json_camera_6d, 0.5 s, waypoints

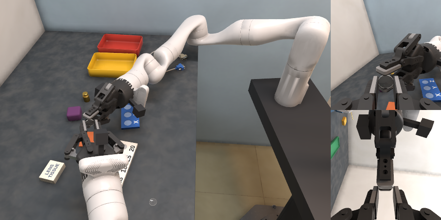R -183 16 693, -42 50 -76, 23 -74 -62, 21. L -177 47 659, -32 -67 67, 92 -5 40, 21. Camera 687, -1 -71 -71
{"right": {"position": [-0.183, 0.016, 0.693], "rotation": [0.875, 0.442, -0.198, 0.235, -0.745, -0.625], "gripper": 0.021}, "left": {"position": [-0.177, 0.047, 0.659], "rotation": [0.233, -0.744, -0.626, 0.917, -0.047, 0.397], "gripper": 0.021}}

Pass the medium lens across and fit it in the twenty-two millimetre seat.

{"right": {"position": [-0.183, 0.016, 0.693], "rotation": [0.874, 0.444, -0.198, 0.235, -0.742, -0.628], "gripper": 0.036}, "left": {"position": [-0.177, 0.047, 0.660], "rotation": [0.232, -0.742, -0.629, 0.920, -0.042, 0.389], "gripper": 0.016}}
